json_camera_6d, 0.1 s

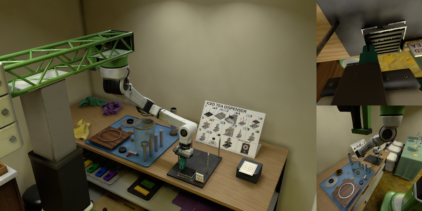R 142 360 1621, -8 96 28, 85 22 -48, 3. Base. Camera 1073, -2 -91 -42
{"arm": {"position": [0.142, 0.360, 1.621], "rotation": [0.520, -0.198, 0.831, 0.850, 0.216, -0.480], "gripper": 0.003}, "base": [0.000, 0.000, 0.000]}

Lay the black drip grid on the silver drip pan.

{"arm": {"position": [0.142, 0.364, 1.623], "rotation": [0.520, -0.198, 0.831, 0.850, 0.215, -0.480], "gripper": 0.000}, "base": [0.000, 0.000, 0.000]}
